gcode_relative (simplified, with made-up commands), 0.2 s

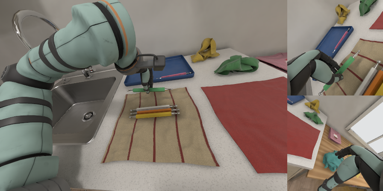R 437 -325 1085, 0 0 -100, 100 0 0, 81, tips 13 -10 103, 18 89 104, 3 90 105. L 500 199 970, 1 0 -100, -97 -24 -1, 9, tips 11 -27 104, 17 -49 105, 3 -49 106. Base. Head 32 20. Camera 282 49 1158, 60 50 -63, 49 -85 -21

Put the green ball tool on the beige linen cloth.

T2 G91 G1 X-11.5 Y-8.5 Z-3.2 A0.0 B0.0 C2.0 S0.0
